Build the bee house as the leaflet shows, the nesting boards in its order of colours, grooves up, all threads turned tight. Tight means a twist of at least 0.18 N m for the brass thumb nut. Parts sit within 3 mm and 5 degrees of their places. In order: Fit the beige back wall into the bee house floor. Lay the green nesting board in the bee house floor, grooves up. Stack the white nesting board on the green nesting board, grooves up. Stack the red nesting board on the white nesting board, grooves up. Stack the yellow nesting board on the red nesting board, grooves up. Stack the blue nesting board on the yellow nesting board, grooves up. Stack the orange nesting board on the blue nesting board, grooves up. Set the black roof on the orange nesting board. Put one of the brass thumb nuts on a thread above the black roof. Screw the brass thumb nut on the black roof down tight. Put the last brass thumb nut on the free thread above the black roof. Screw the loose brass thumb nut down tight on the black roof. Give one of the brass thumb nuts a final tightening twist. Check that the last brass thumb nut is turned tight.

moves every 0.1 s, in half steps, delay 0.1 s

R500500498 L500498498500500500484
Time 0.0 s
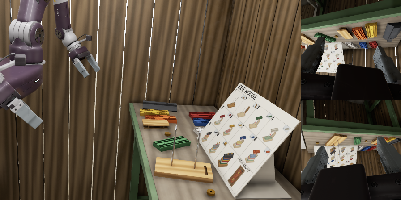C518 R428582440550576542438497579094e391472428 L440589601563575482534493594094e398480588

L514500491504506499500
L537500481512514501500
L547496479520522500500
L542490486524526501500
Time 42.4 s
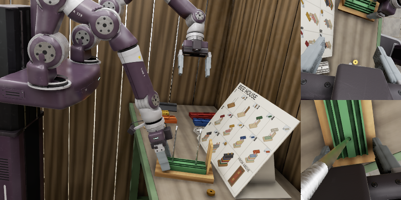C518 R527631480537593497490500400079e469518480 L549565534503587450400500494094e487479568

R475418550500492502500 L501490592506466499500
R490438574501488504500 L502492584506464499500
R509458590501484504500 L506494577506462501500
R522472597500482502500 L507494571506462501500
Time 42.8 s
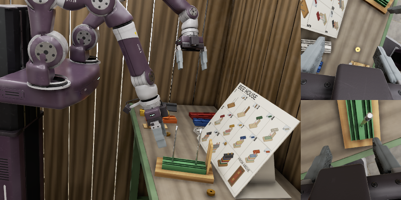C518 R522614490537593498496500400079e465501485 L550563553514588456405500470094e483476575

R528480600500484500500 L505494564504464501500
R530486600502484498500 L499492561504464501500
R534488601503484497500 L498490557504464501500
R538492600503484495500 L499492553504464501500
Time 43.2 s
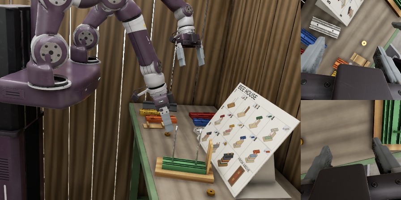C518 R529609511537593502508499400079e471498495 L551562568525590464417500444094e478473579

R543496597504486493500 L499492551502464500500
R547498596504486493500e530522549 L500490547502464500500e493496503
R549502594504484493500e530530549 L501490545502464500500
R552508591504484491500e529540545 L499488543502464500500e491496502
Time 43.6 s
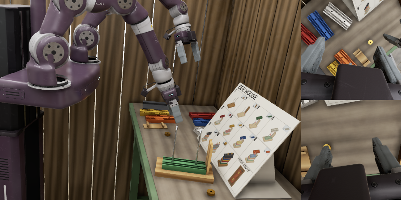C518 R538608533540591507518500402079e477502507 L552560580533590473435501424094e475471581

R553514589504486489500e527550545 L497488542502462502500
R553522585504486489500e530558543 L499488541502462500500e496496501
R557534578504486491500 L502488539500464500500e491498502
R553548558504490493500 L501486541500464500500
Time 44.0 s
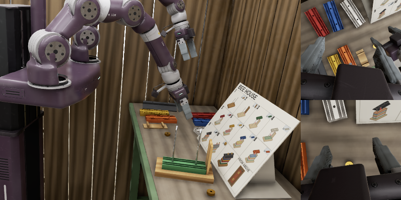C518 R550612552545589513529500404079e484513517 L552558590539591484460501408094e472470582

R545558536 L503484544500464500500
R533552517 L503484546500466502500
R519536506 L504484550500468502500
R510518502 L504486550500474500500
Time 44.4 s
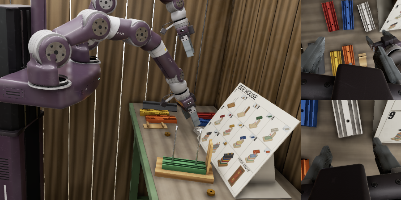C518 R560624562546587516533500406079e490529522 L553555600541591494486500401094e471470583

L499490541500486498500
L499492524
L498496510
hold
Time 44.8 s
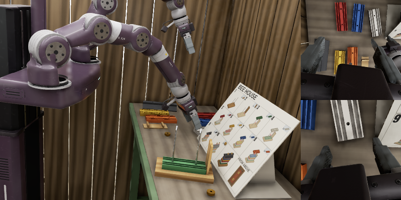C518 R562627562547587516533500406079e491533522 L554553609542591499498499400094e471470586

hold
hold
R498498500
L497496495
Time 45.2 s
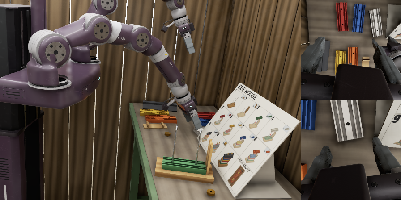C518 R562627562547587517533500406079e491533522 L554553609542591499498500400094e471470586

hold
L497496495
hold
hold
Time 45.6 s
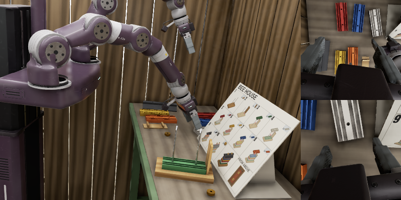C518 R562627562547587517533500406079e491533522 L554553609542591499498500400094e471470585

hold
R523518507500500498500
R546536514
R538542512
R523534507
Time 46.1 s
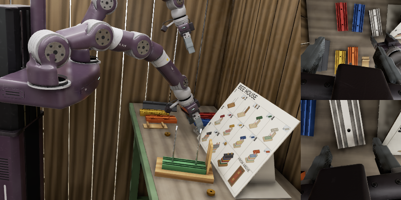C518 R567631564547587516533500406079e493542522 L554553609542591499498500400094e471470585

R508520502
hold
hold
hold
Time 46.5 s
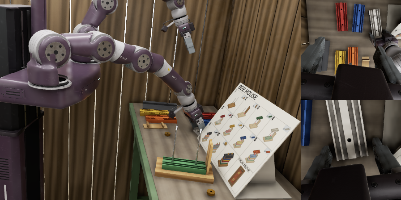C518 R571636565547587516533500406079e493551522 L554553609542591499498500400094e471470585

hold
hold
hold
R497498495
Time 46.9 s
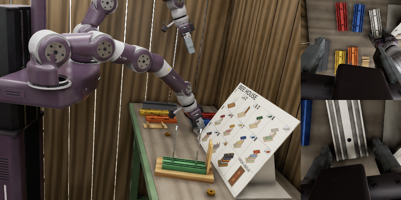C518 R571636565547586517533500406079e493551522 L554553609542591499498500400094e471470585

hold
hold
hold
R498498498500500500460
R498498500500500500460
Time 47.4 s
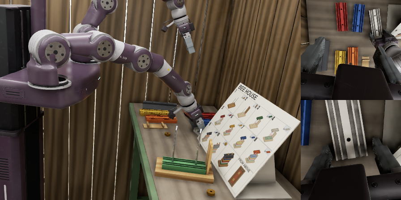C518 R571636565547586517533500406078e493551522 L554553609542591499498500400094e471470585

R496496499500500498460
R497496497500498498490
R498496498500500500490
R498496500502500500490e505496503 Le504502501
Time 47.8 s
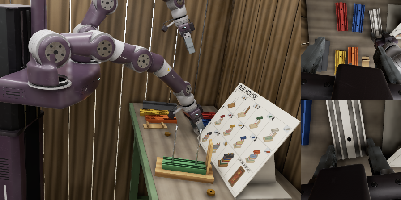C518 R571636565548586517534499406058e493551522 L554553609542591499498500400094e471470585

Re505490503
hold
R497486497
R497448497e505442503
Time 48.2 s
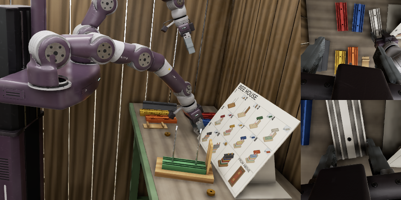C518 R571636565547586517534500406058e494549522 L554553609542591499498500400094e471471585

R493412496502500500500
R478402495507498506500
R467412493516494514500
R461426490523490517500
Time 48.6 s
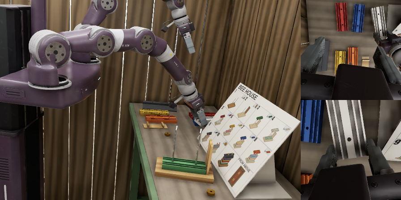C518 R570623565547586519534502406058e494531522 L554553609542591499498500400094e471470585

R458436487529488518500 L499500487500502500500
R454438484531488519500 L501506449502510502500
R451436479531490519500 L502510413502520502500
R446430468532494515500 L504508396501528504500
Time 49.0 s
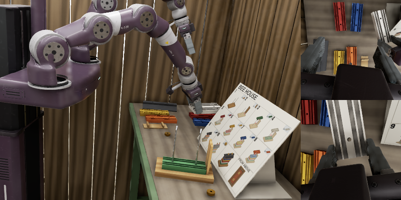C518 R560606562534586539539525412058e494513514 L554554604541591498495500400094e471470584

R440428456526500512500 L503506398501532504500
R440432446511510504500 L501506408499536504500
R444442439496518499500 L501504418497536503500
R452454439487522495500 L500504424498536502500
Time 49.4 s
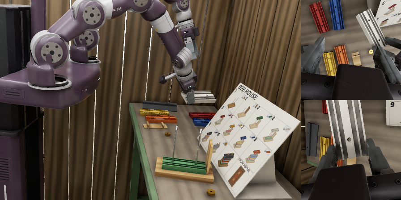C518 R548592553529580553535542417058e487496503 L556556583537592490472501404094e473470578

R460466440479524491500 L499508426498536502500
R467474442475524491500 L499510426497536503500
R475478446475524493500 L499510430497534503500
R479484453479520493500 L498508442498530502500
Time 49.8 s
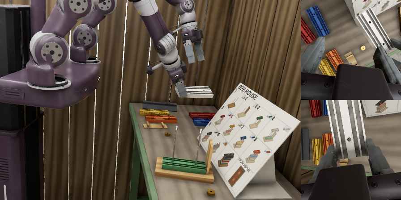C518 R539583540541584535522529407058e475483500 L556558567530593480448498415094e477472574

R482490459481516494500 L496508452498524500500
R482492459482516496500e483484503 L495506456498522500500e513506488
R476490442480520496500 L493510445498526500500
R463490414476524497500 L492516431498532498500
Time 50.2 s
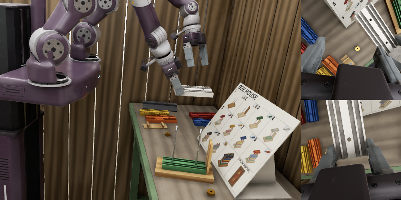C518 R536580531549586518510515402058e471476501 L556560556525593473432497427094e481473571

R466490401480522498500 L493516419499534496500
R470504393485518501500 L492524412499536496500
R476512393493514503500 L491528406497534495500
R482520394498510502500e507496459 L492528402495530495500
